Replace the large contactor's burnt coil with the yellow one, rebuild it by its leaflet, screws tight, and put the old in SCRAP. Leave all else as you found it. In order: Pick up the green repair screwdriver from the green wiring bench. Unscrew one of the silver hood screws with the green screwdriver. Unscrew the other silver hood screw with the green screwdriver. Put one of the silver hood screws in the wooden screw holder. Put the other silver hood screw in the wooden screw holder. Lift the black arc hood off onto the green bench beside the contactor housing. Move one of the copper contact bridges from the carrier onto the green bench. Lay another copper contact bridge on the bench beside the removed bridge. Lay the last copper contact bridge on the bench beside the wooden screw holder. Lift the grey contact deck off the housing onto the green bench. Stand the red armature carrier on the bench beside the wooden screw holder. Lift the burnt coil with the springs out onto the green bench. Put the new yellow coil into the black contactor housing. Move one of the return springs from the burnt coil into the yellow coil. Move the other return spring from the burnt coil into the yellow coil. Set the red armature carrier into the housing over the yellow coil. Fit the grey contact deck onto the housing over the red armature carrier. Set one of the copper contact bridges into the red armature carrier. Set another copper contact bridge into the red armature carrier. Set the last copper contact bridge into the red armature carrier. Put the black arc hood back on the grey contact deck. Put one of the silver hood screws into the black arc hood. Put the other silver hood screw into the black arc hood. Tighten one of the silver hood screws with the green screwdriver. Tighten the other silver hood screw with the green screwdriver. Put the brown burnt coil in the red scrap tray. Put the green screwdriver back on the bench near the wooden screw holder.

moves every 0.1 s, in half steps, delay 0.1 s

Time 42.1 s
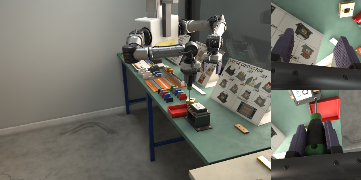C524 R561630558499600501407500462032e483590579 L600630589496600496428500570074e630572666

R498506499499426497500
hold
hold
R502506501498498499500
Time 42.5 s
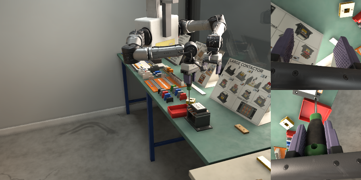C524 R561630557500600501424500435032e482590579 L600630589496600496428500570074e630572666

hold
R502504501
R500496500e496490500
R500490500498508499500
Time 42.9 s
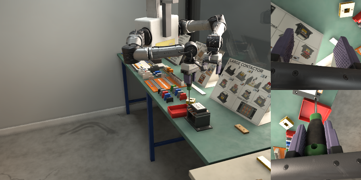C524 R561630558500600500425500434032e482590579 L600630589496600496428500570074e630572666

R502488501500550500500
R504494500500594500500
R504498500500616500500
R503500499500620500500e503498499
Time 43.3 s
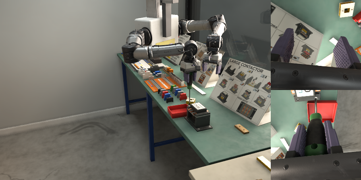C524 R562629558500600500401500487032e483589579 L600630589496600496428500570074e630572666

R503500499500620500500
R504500497500620500500
R504500497500622500500e503498499
R502500496500622500500
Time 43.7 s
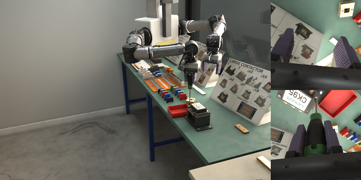C524 R562629557500600500428500569032e484589579 L600630589496600496428500570074e630572666

R500498496500620500500
R499500497500620500500e498496499
R499500497500620500500
R499498497500620500500
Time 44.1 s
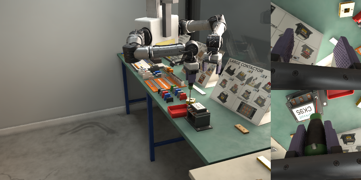C524 R562629556500600500520500598032e484589579 L600630589496600496428500570074e630572666

R499500497500622500500
R499500497500622500500e498498499
R496500498500620500500
R495498497500620500500
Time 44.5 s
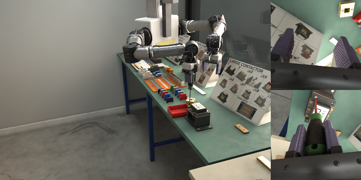C524 R562629556500600500584500555032e484589579 L600630589496600496428500570074e630572666

R496500500500620500500
R497500501500620500500e496496500
R497500501500622500500
R497498501500622500500
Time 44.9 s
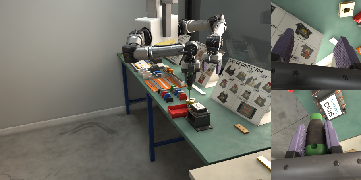C524 R561629556500600500595500469032e483589579 L600630589496600496428500570074e630572666

R496500503500620500500
R498502504500612500500e496498500
R499510502500570500500
R500514500500518500500
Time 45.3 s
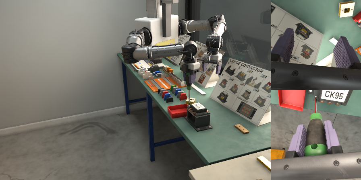C524 R561630557500600500549500413032e482589579 L600630589496600496428500570074e630572666

R501512498500454500500
R501508498500406500500
R501506498500382500500
R503506499500378500500e500496500
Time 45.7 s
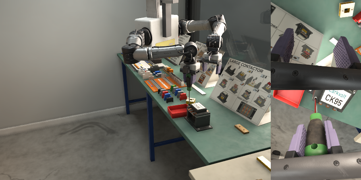C524 R561630556500600500592500461032e483591579 L600630589496600496428500570074e630572666

R503506499500378500500
R503506499500378500500
R504506500498376499500
R504506502498376499500e500498500
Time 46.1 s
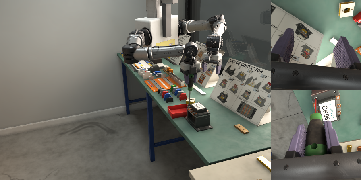C524 R561630556500600501593500538032e483590579 L600630589496600496428500570074e630572666

R504506502498378499500
R504506502498378499500
R503506504498378499500
R501506503498378499500e498496499
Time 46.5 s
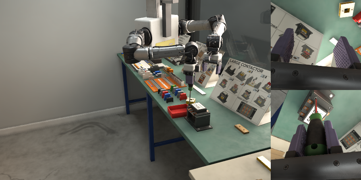C524 R562630556500600501528499596032e484590579 L600630589496600496428500570074e630572666

R501506503498376499500
R501506503498376499500
R500506504498378499500
R498506504498378499500e496498500
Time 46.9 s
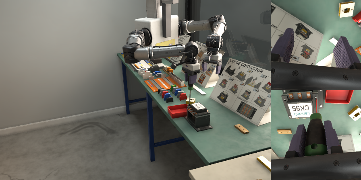C524 R562630557500600501434499575032e484590579 L600630589496600496428500570074e630572666

R498506504498378499500
R497506501498378499500
R497506501498376499500
R497506501498376499500e496498500
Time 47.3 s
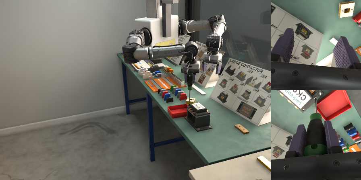C524 R561630558500600501400500506032e483590579 L600630589496600496428500570074e630572666

R497506501498378499500
R498506499498386499500
R498506499498426499500
hold
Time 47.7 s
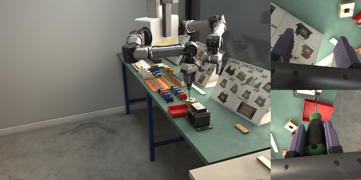C524 R561630558500600500424500435032e483589579 L600630589496600496428500570074e630572666

hold
hold
R500496500
R500490500500506500500
R503488499500548500500
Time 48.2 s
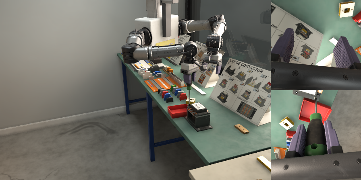C524 R561629558500600500420500440032e482589579 L600630589496600496428500570074e630572666

R504494500500594500500e503494499
R504498500500616500500
R504500500500620500500
R503500499500620500500e503500499
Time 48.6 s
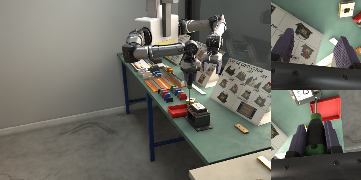C524 R562629558500600500402500520032e483589579 L600630589496600496428500570074e630572666

R503500499500620500500
R502498496500622500500
R502500496500622500500e501498498
R502500496500620500500
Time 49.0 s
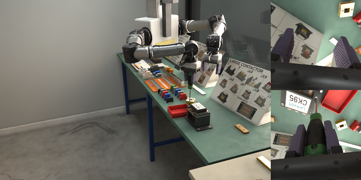C524 R562629557500600500455500589032e484589579 L600630589496600496428500570074e630572666

R502500496500620500500
R499500497500620500500e501498498
R497500496500620500500
R497498496500620500500
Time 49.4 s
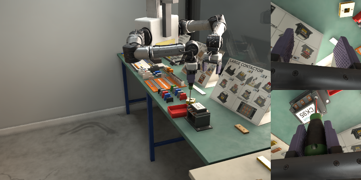C524 R562629556500600500531500595032e484589579 L600630589496600496428500570074e630572666

R497500496500620500500e498498499
R498500499500622500500
R496498498500622500500
R496500500500620500500e496498498
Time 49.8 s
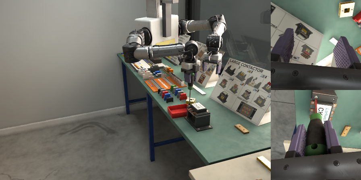C524 R561629556500600500594500535032e483589579 L600630589496600496428500570074e630572666

R496500500500620500500
R497498501500620500500
R497500501500622500500e496500500
R498500504500622500500
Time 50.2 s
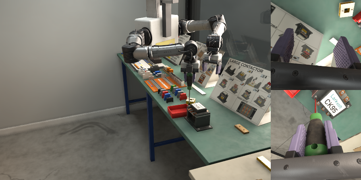C524 R561629556500600500579500439032e483589579 L600630589496600496428500570074e630572666

R498500504500612500500
R499508502500570500500
R500516500500518500500
R501512498500454500500e500500500
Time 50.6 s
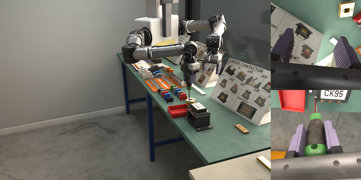C524 R561630556500600500553500415032e482590579 L600630589496600496428500570074e630572666

R501508498500406500500e500496500
R501506498498384499500e503498499
R503506499498378499500
R503506499500378500500
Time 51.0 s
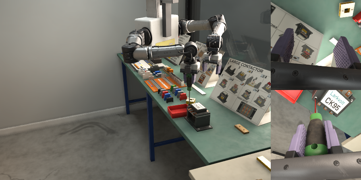C524 R561630556500600500596500472032e483589579 L600630589496600496428500570074e630572666

R503506499500378500500
R503506499500378500500e503496499
R504506500498376499500
R504506502498376499500
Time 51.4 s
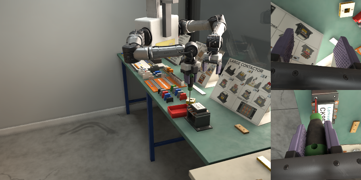C524 R562630556500600501575499566032e483589579 L600630589496600496428500570074e630572666

R503506504498378499500
R503506504498378499500e503498499
R503506504498378499500
R501506503498378499500
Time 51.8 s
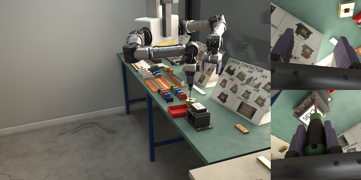C524 R562630557500600501495499600032e484589579 L600630589496600496428500570074e630572666

R500506504498376499500
R500506504498376499500e496496500
R498506504498378499500
R499506502498378499500
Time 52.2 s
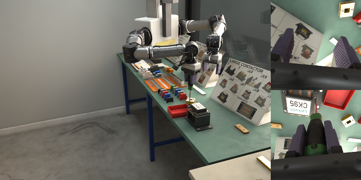C524 R562630557500600501419500558032e483589579 L600630589496600496428500570074e630572666

R499506502498378499500
R497506501498378499500e496500500
R497506501498376499500
R496506500498376499500
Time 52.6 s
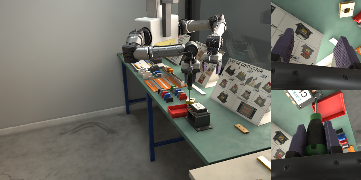C524 R561630558500600500404500472032e483589579 L600630589496600496428500570074e630572666

R497506501498386499500
R498506499500428500500e496498500
R500506500500472500500
R500506500
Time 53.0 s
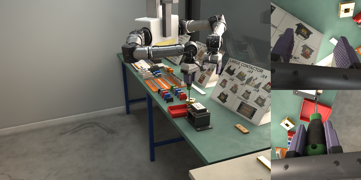C524 R561630558500600500424500435032e482589579 L600630589496600496428500570074e630572666

hold
R500504500
R500496500
R500490500498508499500
R502488501500548500500
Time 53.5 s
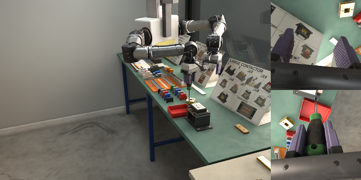C524 R561630558500600500424500435032e482588579 L600630589496600496428500570074e630572666

R502494501500594500500
R504498500500616500500e503498499
R504500500500620500500
R504500500500620500500
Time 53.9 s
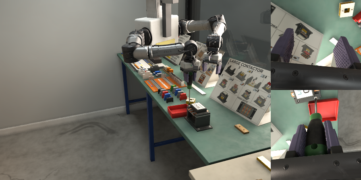C524 R562628558500600500400500509032e483588579 L600630589496600496428500570074e630571666

R503500499500620500500e501498498
R502500496500620500500
R502500496500622500500
R502500496500622500500e501498498
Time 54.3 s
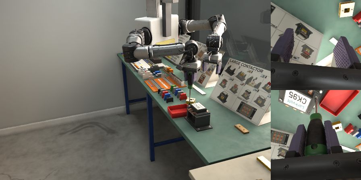C524 R562629557500600500436500577032e484589579 L600630589496600496428500570074e630572666

R502500496500620500500
R500498496500620500500
R499498497500622500500e498498499
R497500496500622500500
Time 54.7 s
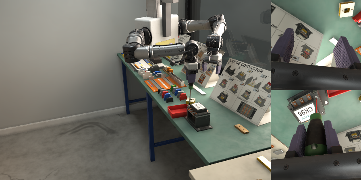C524 R562628557500600500531500595032e484588579 L600630589496600496428500570074e630571666

R497500496500620500500
R496500498500620500500e496500498
R496500498500620500500
R496500498500620500500
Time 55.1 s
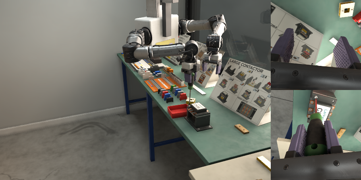C524 R562629556500600500589500545032e483588579 L600630589496600496428500570074e630572666

R496498500500622500500e496498500
R496500503500622500500
R496500503500620500500e494496499
R497500501500620500500
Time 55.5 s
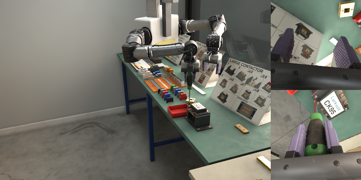C524 R561629556500600500591500458032e483588579 L600630589496600496428500570074e630571666

R499500502500612500500
R499508502500572500500
R499516502500518500500
R500512500500454500500e498498499
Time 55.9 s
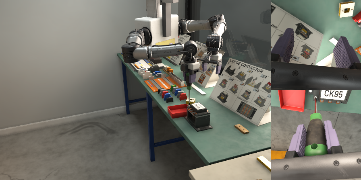C524 R560630557500600500548500412032e482589579 L600630589496600496428500570074e630571666

R501508498500404500500e500496500
R502506496500382500500e503500499
R503506499500378500500
R503506499500378500500
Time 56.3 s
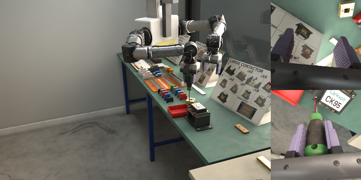C524 R561630556500600500592500462032e483589579 L600630589496600496428500570074e630572666

R504506500498378499500
R504506500498378499500e503498499
R504506502498378499500
R504506502500378500500
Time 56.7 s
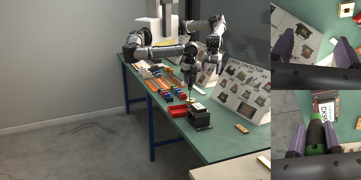C524 R562630556500600501582499557032e483589579 L600630589496600496428500570074e630572666

R504506502498376499500e503500499
R503506504498376499500
R503506504498378499500
R500506504498378499500
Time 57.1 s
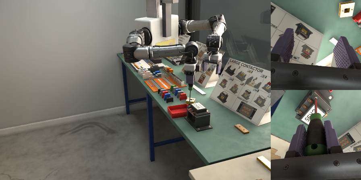C524 R562630557500600501517499598032e484589579 L600630589496600496428500570074e630572666

R500506504498376499500e498498499
R498506504498376499500
R498506504500378500500
R498506504498378499500e496502500
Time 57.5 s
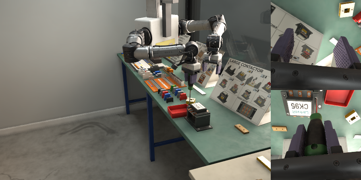C524 R562630557500600501426500567032e483589579 L600630589496600496428500570074e630572666

R498506504498376499500
R497506501500376500500
R497506501500378500500e496500500
R496506500498378499500
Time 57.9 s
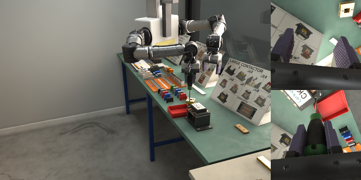C524 R561630558500600501401500484032e483589579 L600630589496600496428500570074e630572666

R496506500498384499500
R498506499500426500500
R500506500500472500500
hold
